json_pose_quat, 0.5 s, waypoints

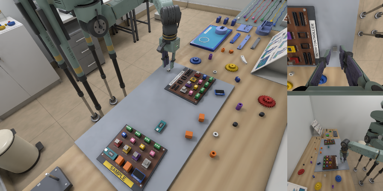R 590 127 59, 0 0 -100, -100 5 0, 26. Base. Camera 931 -441 570, -47 47 -75, 78 61 -10
{"arm": {"position": [0.590, 0.127, 0.059], "rotation": [0.000, 0.690, -0.724, 0.000], "gripper": 0.026}, "base": [0.000, 0.000, 0.000]}

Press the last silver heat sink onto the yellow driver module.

{"arm": {"position": [0.590, 0.127, 0.040]}}
